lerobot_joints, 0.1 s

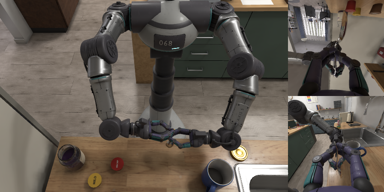R joints 107 9 19 61 69 -75 -39, 437 -7 1104, 0 100 -9, 100 0 0, 0, tips 0 -3 96, 8 5 97, -8 6 97. L joints 90 14 39 50 -129 71 -39, 436 4 1047, 0 -100 -4, 100 0 0, 0, tips 0 3 95, 8 -6 97, -8 -6 97. Torso joints 414. Camera 676 -61 1629, -57 -4 -82, -3 100 -3
{"right_j1.pos": 107.0, "right_j2.pos": 9.0, "right_j3.pos": 18.5, "right_j4.pos": 60.7, "right_j5.pos": 68.9, "right_j6.pos": -75.4, "right_j7.pos": -39.5, "right_grip.pos": 0, "right_thumb_x.pos": 0.0, "right_thumb_y.pos": -2.9, "right_thumb_z.pos": 95.6, "right_index_x.pos": 7.6, "right_index_y.pos": 5.1, "right_index_z.pos": 96.5, "right_middle_x.pos": -7.6, "right_middle_y.pos": 5.9, "right_middle_z.pos": 96.6, "left_j1.pos": 89.6, "left_j2.pos": 14.2, "left_j3.pos": 38.7, "left_j4.pos": 49.9, "left_j5.pos": -129.2, "left_j6.pos": 70.7, "left_j7.pos": -39.0, "left_grip.pos": 0, "left_thumb_x.pos": 0.0, "left_thumb_y.pos": 3.1, "left_thumb_z.pos": 95.2, "left_index_x.pos": 7.6, "left_index_y.pos": -6.0, "left_index_z.pos": 97.2, "left_middle_x.pos": -7.6, "left_middle_y.pos": -5.5, "left_middle_z.pos": 96.8, "t1.pos": 414.1}

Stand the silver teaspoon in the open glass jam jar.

{"right_j1.pos": 107.0, "right_j2.pos": 9.0, "right_j3.pos": 18.5, "right_j4.pos": 60.7, "right_j5.pos": 68.9, "right_j6.pos": -75.4, "right_j7.pos": -39.5, "right_grip.pos": 0, "right_thumb_x.pos": 0.0, "right_thumb_y.pos": 12.6, "right_thumb_z.pos": 86.0, "right_index_x.pos": 7.6, "right_index_y.pos": -7.0, "right_index_z.pos": 90.5, "right_middle_x.pos": -7.6, "right_middle_y.pos": -7.1, "right_middle_z.pos": 90.6, "left_j1.pos": 89.5, "left_j2.pos": 14.3, "left_j3.pos": 38.6, "left_j4.pos": 49.8, "left_j5.pos": -129.2, "left_j6.pos": 70.9, "left_j7.pos": -39.0, "left_grip.pos": 0, "left_thumb_x.pos": 0.0, "left_thumb_y.pos": 0.1, "left_thumb_z.pos": 94.2, "left_index_x.pos": 7.6, "left_index_y.pos": -2.0, "left_index_z.pos": 96.2, "left_middle_x.pos": -7.6, "left_middle_y.pos": -1.5, "left_middle_z.pos": 95.8, "t1.pos": 414.1}
